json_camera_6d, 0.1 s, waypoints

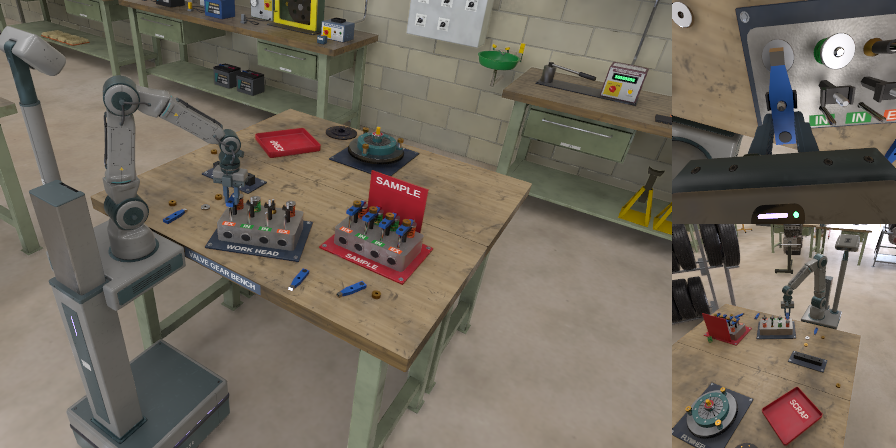R -371 -86 1784, -7 84 54, 99 14 -9, 24. Base. Camera 2050, 6 -83 -55
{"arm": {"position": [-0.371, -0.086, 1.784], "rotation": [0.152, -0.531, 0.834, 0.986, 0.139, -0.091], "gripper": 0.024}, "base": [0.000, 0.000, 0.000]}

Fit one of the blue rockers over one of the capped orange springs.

{"arm": {"position": [-0.372, -0.081, 1.787], "rotation": [0.143, -0.531, 0.835, 0.987, 0.135, -0.083], "gripper": 0.013}, "base": [0.000, 0.000, 0.001]}
